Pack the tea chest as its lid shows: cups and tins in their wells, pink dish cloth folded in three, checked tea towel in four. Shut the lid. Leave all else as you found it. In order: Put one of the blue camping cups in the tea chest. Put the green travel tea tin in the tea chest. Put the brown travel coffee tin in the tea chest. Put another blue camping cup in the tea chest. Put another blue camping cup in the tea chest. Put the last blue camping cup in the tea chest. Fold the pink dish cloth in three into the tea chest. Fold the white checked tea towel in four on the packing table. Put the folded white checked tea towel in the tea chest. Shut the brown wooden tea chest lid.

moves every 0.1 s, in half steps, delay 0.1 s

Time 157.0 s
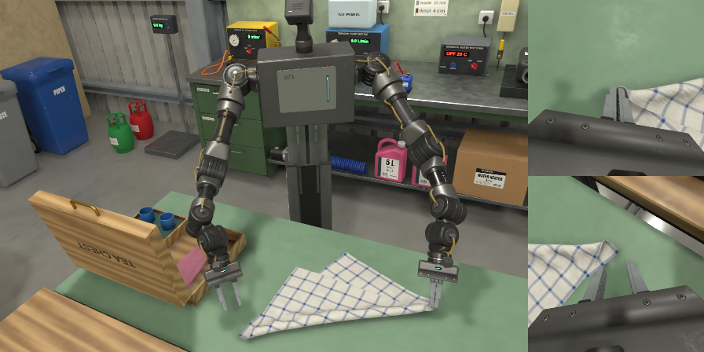C532 R455756481522582447407500462036e437696582 L605767478479579442406500534002e623688576

R580498571502490500500
R587510574504490501500
R585512574504490501500
R585512574504490501500
R585510574502490500500
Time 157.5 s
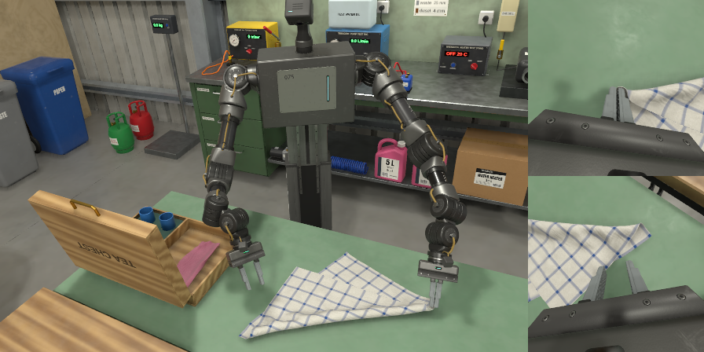C532 R474754498524583450410499455036e441710594 L605766478479578442406500534002e623688576

R585510574502490500500
R583510574504490501500
R581510573504490501500
R585510574504488501500
R585512574504490501500
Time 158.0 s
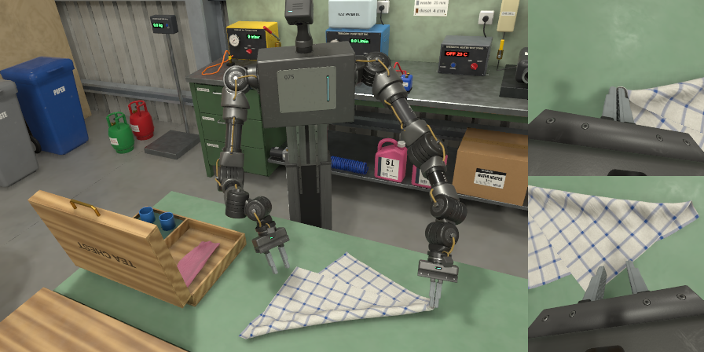C532 R495756517528584454415500448036e450719605 L605766478479578442406500534002e623688576

R573508565502492500500
R545506542
hold
hold
R498500498
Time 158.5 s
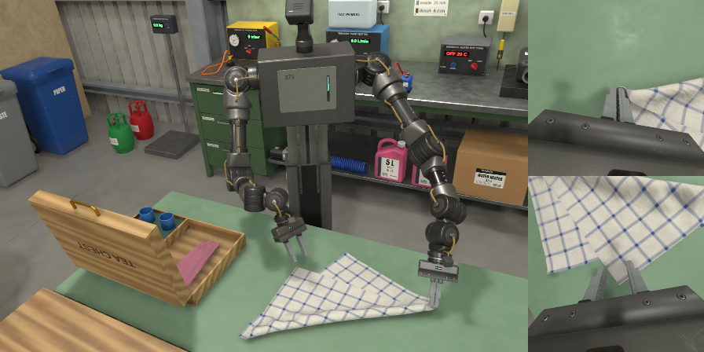C532 R509758530530585457418500443036e456724612 L606766478479578442406500534002e623688576

hold
R500502500500498500500
R499528504500494500500
R495562507500488500500
R492576509500488502500
